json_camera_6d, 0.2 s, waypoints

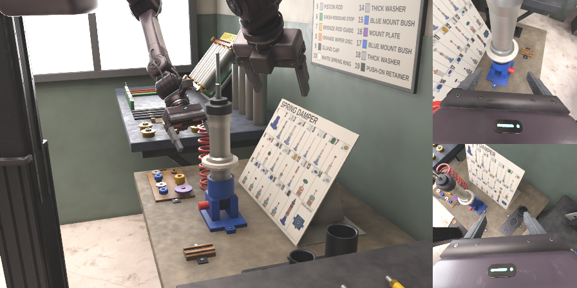R 119 -107 834, 31 59 74, 87 13 -47, 83. L -52 -2 1240, 42 80 -44, -86 18 -48, 101. Base. Camera 575, -3 -95 -31
{"right": {"position": [0.119, -0.107, 0.834], "rotation": [0.378, -0.793, 0.478, 0.872, 0.132, -0.471], "gripper": 0.083}, "left": {"position": [-0.052, -0.002, 1.240], "rotation": [0.306, -0.576, -0.758, -0.856, 0.183, -0.484], "gripper": 0.101}, "base": [0.000, 0.000, 0.000]}

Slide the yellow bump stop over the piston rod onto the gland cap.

{"right": {"position": [0.119, -0.107, 0.834], "rotation": [0.378, -0.793, 0.478, 0.872, 0.132, -0.471], "gripper": 0.083}, "left": {"position": [-0.101, 0.002, 1.255], "rotation": [0.348, -0.538, -0.767, -0.837, 0.191, -0.514], "gripper": 0.068}, "base": [0.000, 0.000, 0.000]}
